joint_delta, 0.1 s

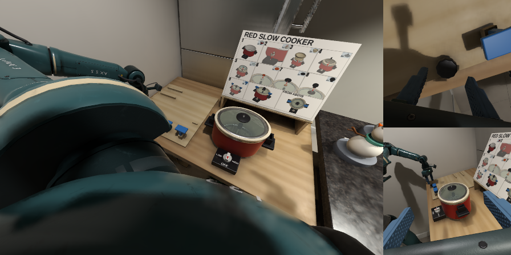R joints 58 26 -12 69 -64 103 -57, 521 -168 341, -17 97 -18, 99 17 0, 110. L joints 59 118 -87 118 -88 62 -15, 203 535 72, 0 0 -100, -23 -97 0, 60. Torso joints 459. Base. Head 50 49. Camera 79 60 504, 42 51 -75, 77 -64 0

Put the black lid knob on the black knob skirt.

B500500500
